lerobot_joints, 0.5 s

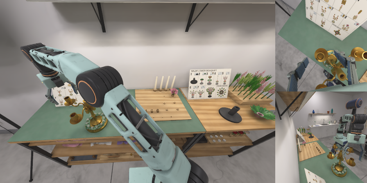R joints -49 47 12 45 -11 78 6, 440 557 283, 14 15 -98, 78 -62 1, 104. Torso joints 390. Base. Camera 5 132 676, 76 -3 -64, -4 -100 0
{"j1.pos": -49.5, "j2.pos": 46.6, "j3.pos": 11.7, "j4.pos": 44.7, "j5.pos": -10.6, "j6.pos": 77.6, "j7.pos": 6.3, "grip.pos": 75, "t1.pos": 389.9, "forward.pos": 0.0, "left.pos": 0.0, "turn_left.pos": 0.0}

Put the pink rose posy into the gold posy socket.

{"j1.pos": -41.0, "j2.pos": 35.2, "j3.pos": 11.9, "j4.pos": 59.5, "j5.pos": -8.2, "j6.pos": 74.1, "j7.pos": 2.2, "grip.pos": 75, "t1.pos": 389.8, "forward.pos": 0.0, "left.pos": 0.0, "turn_left.pos": 0.0}
